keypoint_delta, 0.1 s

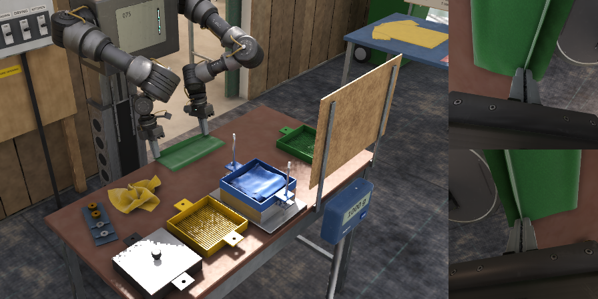R -256 1025 1515, 18 97 -16, 69 -24 -68, 2. L -73 1026 1687, 17 97 -17, -70 24 67, 2. Base. Camera 1049, 0 55 83, 100 -1 0

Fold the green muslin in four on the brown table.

R498502503491503507508497491 L496500503494503508511497492 B500500500
